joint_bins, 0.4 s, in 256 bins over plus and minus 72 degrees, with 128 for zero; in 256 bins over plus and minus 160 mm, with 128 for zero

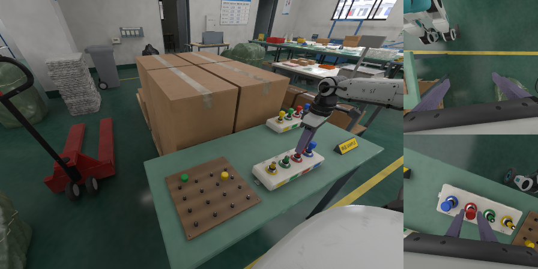R joints 26 103 -44 78 -75 76 156, 304 -671 100, 0 0 -100, -5 100 0, 38. L joints 141 60 -124 101 -65 97 -144, 417 342 281, 0 0 -100, 0 100 0, 128. Torso joints 352. Base. Camera 141 -50 528, 66 -46 -59, -58 -82 0

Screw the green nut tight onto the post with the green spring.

129 130 138 134 126 138 123 75 128 128 128 128 128 128 128 255 128 128 128 128
